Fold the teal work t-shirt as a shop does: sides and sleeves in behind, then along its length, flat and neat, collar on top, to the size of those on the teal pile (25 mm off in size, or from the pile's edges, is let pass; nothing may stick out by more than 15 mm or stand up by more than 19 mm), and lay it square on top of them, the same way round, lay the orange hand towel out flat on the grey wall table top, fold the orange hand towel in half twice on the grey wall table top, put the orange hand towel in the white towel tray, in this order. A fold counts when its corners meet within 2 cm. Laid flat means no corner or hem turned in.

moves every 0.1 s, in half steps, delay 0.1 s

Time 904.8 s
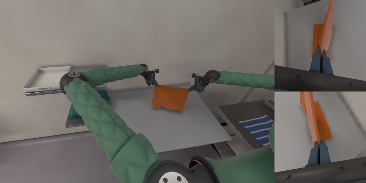C542 R608672439467587536522470593003e741605367 L546672454563577512479531407003e428594358

R492540452 L484542455e489518490
R494540453502500501500 L483542457e489520490
R492542452 L486542456504500502500e491518491
R492540452e496522503 L486542456
R492542452501500503500 L485542457501500503500
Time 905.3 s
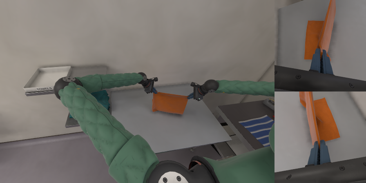C542 R606683428466587536522470593003e741612366 L544684443563577513479532408003e423596353

R493540455 L485540457
R494544453 L486544456
R492542452 L486542456
R492540452500500500500 L485544457
R492540452e496524503 L485544457
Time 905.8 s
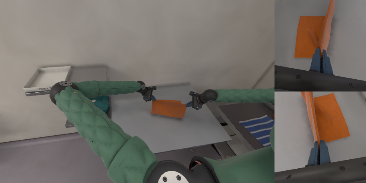C542 R603694417465586536522470593003e741619365 L541695432563577512479532407003e419600349

R492542452501500503500e495524502 L486542456
R493540455e496528500 L486542456
R494540453 L487542456
R492542452 L487542458
R492542452 L487542458
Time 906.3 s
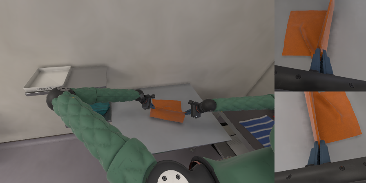C542 R601706406464586537522470593003e740626364 L539707422563577512479532407003e416605345

R492542452501498503500 L487544456e499520497
R492542452 L486544456e499516497
R492542452 L486542456
R492540452 L486542456
R493540450e492534498 L486544456
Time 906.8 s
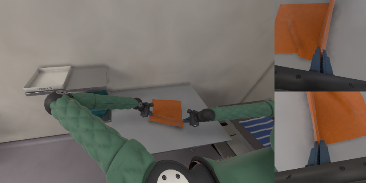C542 R598717395462585537521470593003e739636363 L536718411563577512479531407003e414608342

R494540453501500503500e491532496 L487542458
R493542455e494534495 L488544459
R494546457e490540493 L490546460e494538490
R495542460e491534496 L490542464e491550482
R496536467499500502500e491528496 L490538471
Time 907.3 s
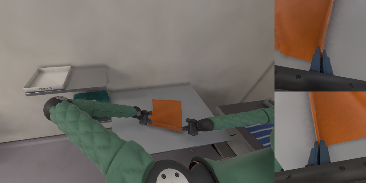C542 R596729385461585537521469593003e737645361 L534730401562577512479532407003e412616338

R498530472e494522495 L491532476
R500526476e495518496 L493526481
R500516482e496514498 L495520487
R500512487e495510502 L495514491
Re496504503 L496506494
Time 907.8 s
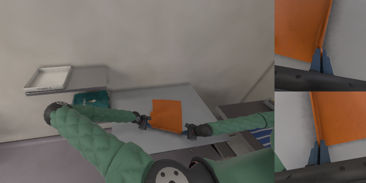C542 R595736381461584536522470593003e736650360 L533737397563577512479532407003e412620337

hold
R503496495
L496498498
hold
R502496490 L496498494
R501496485 L493496486
R499496479 L491494476e488514479
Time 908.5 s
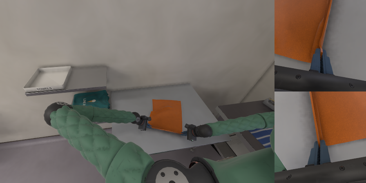C542 R595736381461585536522470593003e736651359 L533738396563577512479531407003e411620337

R496494476 L492494470e482524467
R498494472 L489496466
R498496472 L490494469
R497498474 L491494467
R499496475 L490496469
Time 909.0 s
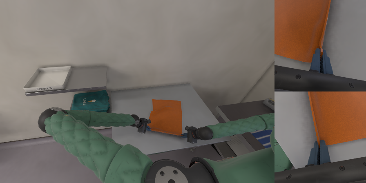C542 R593736376461584536522470593003e735653358 L531737389563577512479532407003e407622329

R500494478 L490496473
R500496482e503516488 L494496480
Re503514488
hold
hold
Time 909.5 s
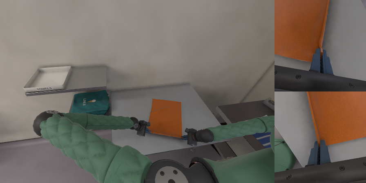C542 R593736372461585536522470593003e735656356 L530736385563577512479532407003e405622326

hold
hold
R502494492499500502510 L497496496501500503510
R502494490499500502513 L496496494501500503513
R502496490496500500500 L496496494
R499496488494500499515 L500496491498500504511
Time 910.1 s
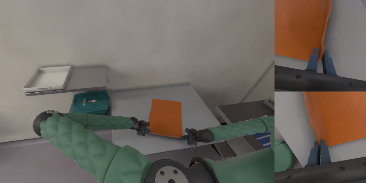C542 R593736372461585536522471593016e736656356 L529736384562578512479531407016e405622326

R496496489494500499500 L501496489
R497494488492502498509 L502496487497498505509
R497488483487502498500 L500490482496498509500
R499480479484502497503 L498480477494496513503
R499478484484502492500e483478532 L496478480494496517500
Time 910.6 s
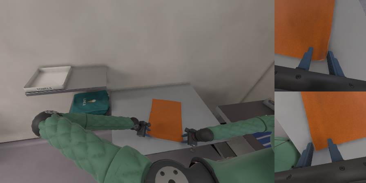C542 R592735369462588528522479595040e734654358 L529735381558581511478528406039e404620325

R498478490486502491500 L496478485492496521500
R498474495489502490500 L495474491492498521500e511476527
R501470494489502490504 L496470494491498520504e514474531
R500468496490500489500 L496468494491496520500e514472531
R502468496489500490500 L496468494493496519500
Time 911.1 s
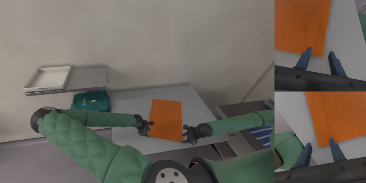C542 R592728367470594518523488597044e730649366 L527729379542590506478517404043e406615329

R502472496493502492500 L495470496495498515500
R502480496495502496500 L498478495495500511500
R500488496497500496500 L500486496497500505500
hold
L501498498
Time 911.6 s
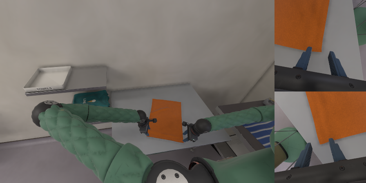C542 R591723366475596514523492597044e728647369 L526724378533594503478511403043e407611331

hold
hold
hold
R504498500 L505498498
R507500499 L507498499
hold
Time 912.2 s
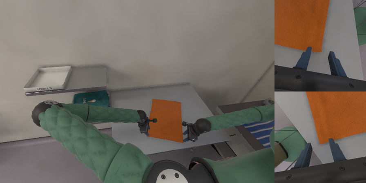C542 R592723367475596514523492597044e729647368 L527724378533594503478511403043e407611332

L503498499
hold
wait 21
R501504498 L502504496
R501512498 L502512496500498500500
R501522498500498500500 L502520496498498499500
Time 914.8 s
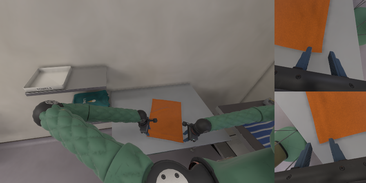C542 R592724367475596514523492597044e728648368 L527725378533594503478511403043e407612332

R501528498499496497497e490506506 L504524497498498499500
R501534498499496497500e487508509 L504532497496496498500e509530504
R499540497499496497500e486512507 L504540497496496498497e505548498
R501538498499496497500 L502538496497496496500
R501532498498496499500 L502530496499496497500
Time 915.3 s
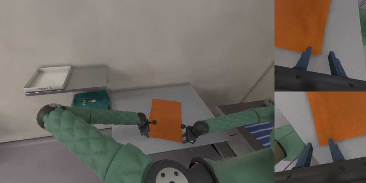C542 R592734367477596512519493598041e726651369 L527734378534594501481509402043e408621332

R501524498498498499500 L502522496
R501516498 L504514495500498500500
R501508498
hold
R501498498
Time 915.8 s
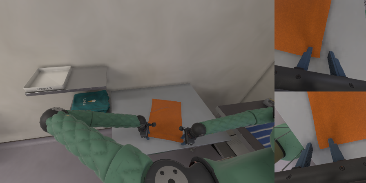C542 R592739367477597511518494598041e725653368 L528738378536593502483508402040e409623332

L501498498
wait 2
R501500498 L501502498
R501504498 L501506498
R501508498 L501506498
R503506499 L503504499
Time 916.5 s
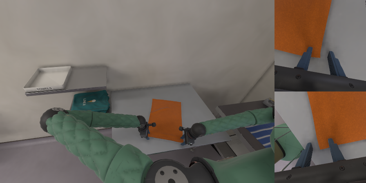C542 R592739367477597511518494598041e725653368 L527739378535593502483508402040e409624332

L504502497
R503500499500498500494 L504500497500500500495
L503498499
R501498503503500499490 L501498503502500501490
R502496505 L503498504503500499500
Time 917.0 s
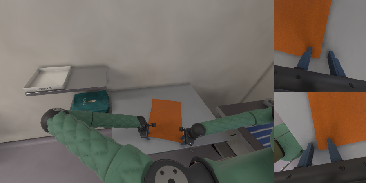C542 R592740367477597510517493598030e725653368 L528740378536593502483508402030e409624332

R503498504503500499495 L503498504503500499495
R503498504503500499500 L503498504503500499500
R501498503504500500495 L503498504504500500495
R502498505504500500500 L503498504
R503498504504500500494 L503498504504500500494
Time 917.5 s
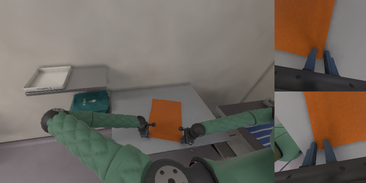C542 R592740368478597514517490598020e725653368 L528740379536593505483511402020e409625332

R502498505507500499500 L502498505507500499500
R503498504507500499495 L502498505507500499494
R503498504510500498500 L502498505510500498500
R505496504512500499500e493500506 L502498505512500499500
R501496503509500500500 L502498501509500500500e501502503
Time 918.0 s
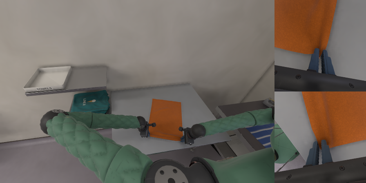C542 R592740370479596520517483597009e724654368 L528740381537592511483518403008e408626330

hold
hold
R503500499500500500495 L501500498500500500495
hold
hold
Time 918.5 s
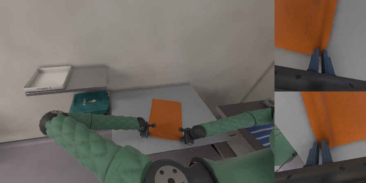C542 R592740371479595523517481597009e724654368 L528740382538592513483521404004e408626330

hold
hold
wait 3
R504490502 L501492503
R504480506498500499500 L501482507497500501500
R506470516 L504470515
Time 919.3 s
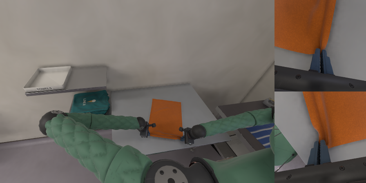C542 R593739371479595522517481597004e725653368 L528738382538592513483520404004e408625330

R505464522496500500500 L506462520497500501500
R506462525 L506460525496500503500
R506462525496500500500 L505460527495500502500
R508462526 L507460528e515472529
R509462528497500501500 L507462528497500501500
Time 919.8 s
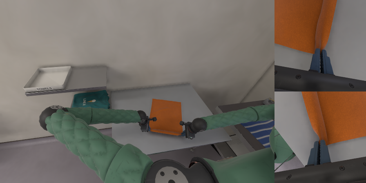C542 R594729378479596519517484597004e727646370 L529729389537592510483517403004e409619334

R509464528497500501500 L507464528497500501500
R507466528497500501500e504468511 L507464528
R505470522 L505470522
R504478515498500499500 L502480514497500501500
R503488508 L501488507
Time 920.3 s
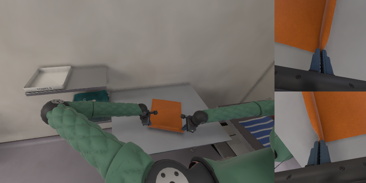C542 R595722385478596517517486598004e729639371 L531722396537593508483515403004e411615337

L501492503
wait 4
L499498497
hold
hold
hold
R503490504 L501490503
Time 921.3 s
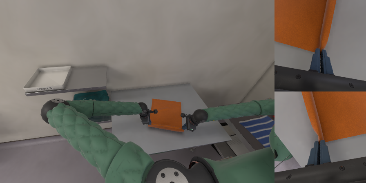C542 R595722386478596517517486598004e729639371 L531721396537593507483514403004e411615337

R505484509 L502484510
R506476516497500501500 L505476518
R507470523 L507468523497500501500
R509462533497500501500 L508460530e519478529
R512456539496500500500 L509456537497500501500e522476533
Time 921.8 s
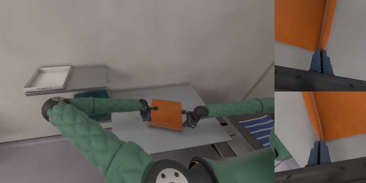C542 R596715391478596516517488598004e731634371 L532715402537593506483513402004e412611340

R513454544496500500500 L511454543496500500500
R512454545496500500500 L510454545495500502500
R512462545496500500500e498468508 L511460543495500502500
R511464547496500500500 L511462547495500502500
R512464550496500500500 L511464547495500502500
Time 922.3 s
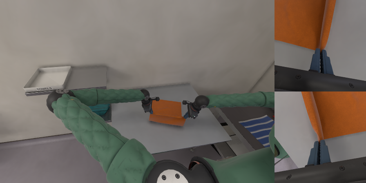C542 R599705404477597512517492598004e732626372 L535704414536593502483508402004e417606347

R512468550493500501500 L511466547495500502500
R512470550493500501500 L509468551493500501500
R513472553493500501500 L510472553493500501500
R511480556493500501500 L512482554493500501500
R512492554491500500500 L512492554492500503500e548502549
